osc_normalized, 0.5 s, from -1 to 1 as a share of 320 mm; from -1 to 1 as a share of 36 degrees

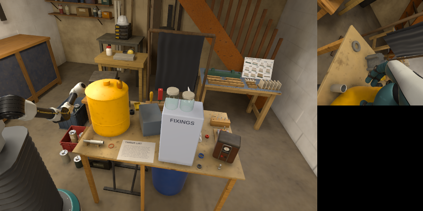R 521 -562 132, -32 -33 -89, 73 -68 -1, 36, tips 15 21 124, 24 72 125, 6 72 125, -10 40 66, -21 39 59. Base. Camera -854 -641 1038, 77 -27 -57, -29 -96 5

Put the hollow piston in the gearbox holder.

[-0.003, -0.001, -0.129, -0.011, 0.006, -0.012, 0.25, 0.000, 0.000, 0.000, 0.000, 0.000, 0.000, 0.000, 0.000, 0.000, 0.000, 0.000, 0.000, 0.000, 0.000, 0.000, 0.000, 0.000, 0.000]
